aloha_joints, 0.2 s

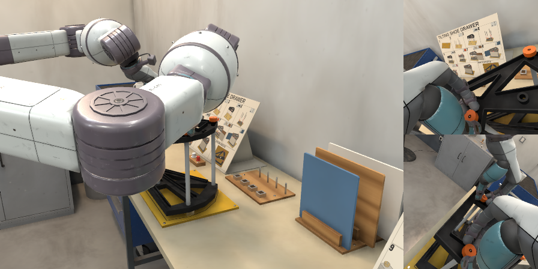R joints 102 45 -69 98 110 -78 -48, 681 -108 276, 0 0 -100, -16 99 0, 19, tips 21 37 153, 33 77 154, 9 76 155. L joints 118 34 -90 121 62 -111 120, 646 72 276, 0 0 -100, -77 -64 0, 18, tips 22 -38 153, 34 -75 155, 9 -77 155. Torso joints 465. Base. Camera 330 -981 547, 40 87 -30, 91 -42 -1
[2.068, 0.601, -1.577, 2.106, 1.088, -1.933, 2.100, 0.15, 0.022, -0.038, 0.153, 0.034, -0.075, 0.155, 0.009, -0.077, 0.155, 1.782, 0.792, -1.203, 1.717, 1.925, -1.364, -0.837, 0.16, 0.021, 0.037, 0.153, 0.033, 0.077, 0.154, 0.009, 0.076, 0.155, 0.465, 0.000, 0.000, 0.000]

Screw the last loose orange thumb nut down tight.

[2.099, 0.698, -1.604, 2.180, 1.017, -1.704, 1.783, 0.00, 0.024, -0.064, 0.143, 0.032, -0.063, 0.150, 0.008, -0.064, 0.148, 1.811, 0.874, -1.253, 1.849, 1.764, -1.179, -0.437, 0.01, 0.023, 0.055, 0.147, 0.032, 0.070, 0.151, 0.008, 0.068, 0.151, 0.464, 0.000, 0.000, 0.000]
